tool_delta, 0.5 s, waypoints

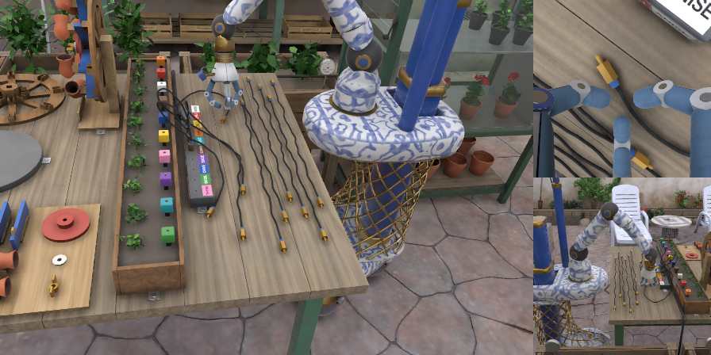R -66 776 1295, 7 95 -29, -23 30 93, 26, tips 0 -21 133, 18 10 133, -18 10 133. Base. Camera 805, 6 63 77, 100 -9 0

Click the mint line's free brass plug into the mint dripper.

R494489505536520542499t500500500i500500500m500500500 B500500500
